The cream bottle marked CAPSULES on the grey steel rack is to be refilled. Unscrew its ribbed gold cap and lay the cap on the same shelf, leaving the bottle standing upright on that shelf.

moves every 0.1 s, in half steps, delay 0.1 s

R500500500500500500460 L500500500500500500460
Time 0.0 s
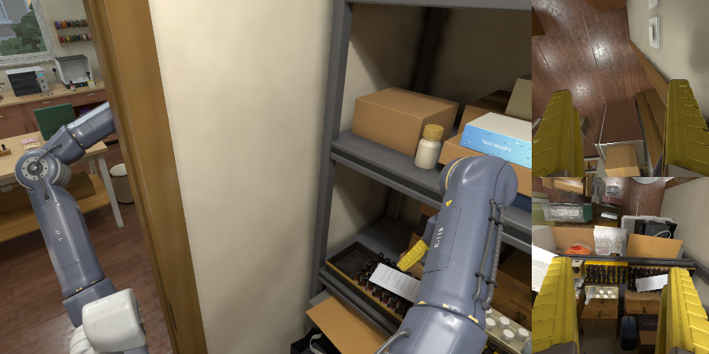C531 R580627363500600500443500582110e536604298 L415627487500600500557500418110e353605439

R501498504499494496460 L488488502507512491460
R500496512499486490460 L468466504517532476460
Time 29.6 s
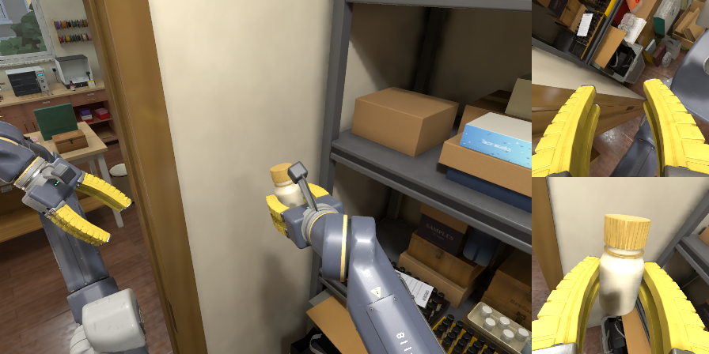C531 R513594392475528593594484530048e550619265 L421603385567574509476532408061e351609443

R623502578515540510500
R622502581515540510500
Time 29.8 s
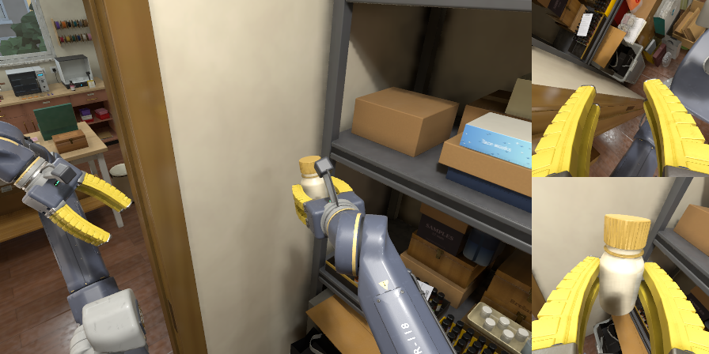C531 R529594402490521597598488513048e550618268 L421603385567574509476532408061e351609443

R622502581515540508500
R622500581517540508500
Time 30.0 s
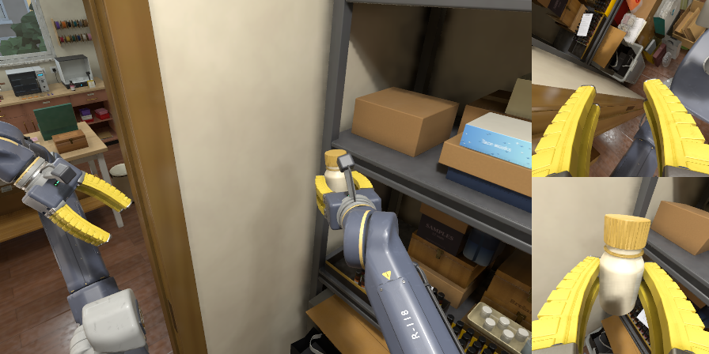C531 R542594410503516599600491498048e549616272 L421603385567574509476532408061e351609443

R622500581517540506500e467458555
R622502581517538506500
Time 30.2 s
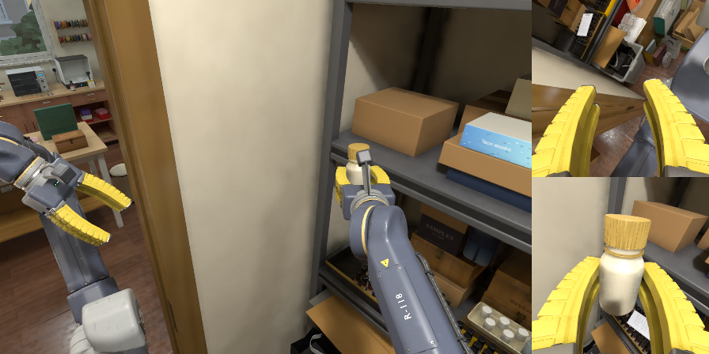C531 R552594416513512598599494488048e548614274 L421603385567574509476532408061e351609443

R618500583517538504500
R615502590514538502500
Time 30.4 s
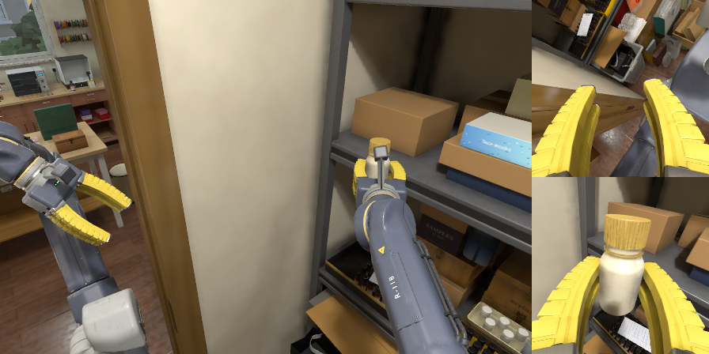C531 R568595426528506596596498472048e545611286 L421603385567574509476532408061e351609443

R606502597512536500500e496514624
R592504601508534499500e487518633
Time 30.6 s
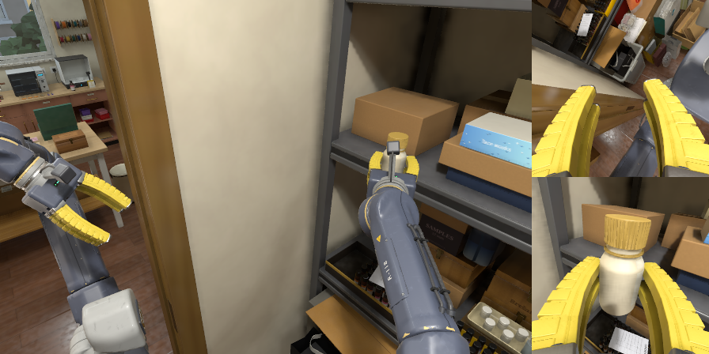C531 R580595435540502592592500460048e545612298 L421603385567574509476532408061e351609443

R571504593504530499500e479518628
R555506579502524500500e475518612
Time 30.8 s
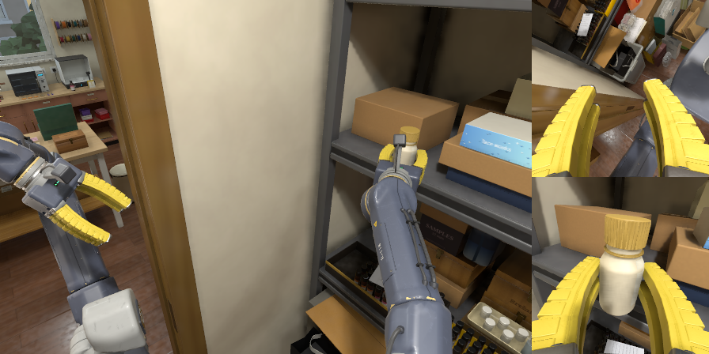C531 R587595443548501588588500452048e544613305 L421603385567574509476533408061e351609443

R538510559502518498500
R524514541502512498500
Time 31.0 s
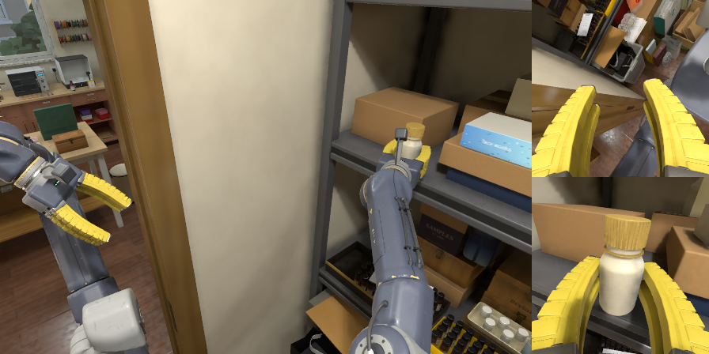C531 R593596450554501584584500446048e542615316 L421603385567574509476532408061e351609443

R509518523
R501514510
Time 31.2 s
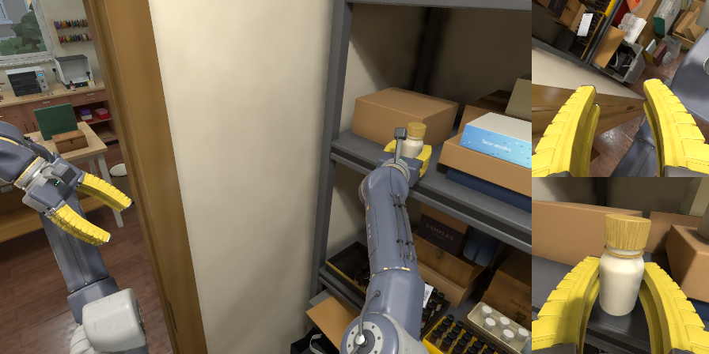C531 R595598454557500582582500443048e541617324 L421603385567574509476532408061e351609443

R499508504
hold
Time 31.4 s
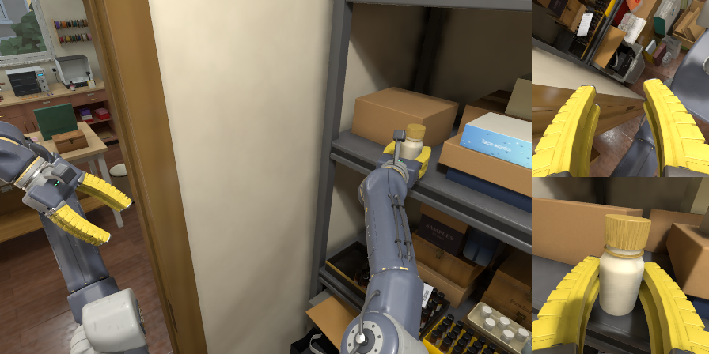C531 R595599454557500582582500443048e541618324 L421603385567574509476532408061e351609443

hold
R498504502500500500517
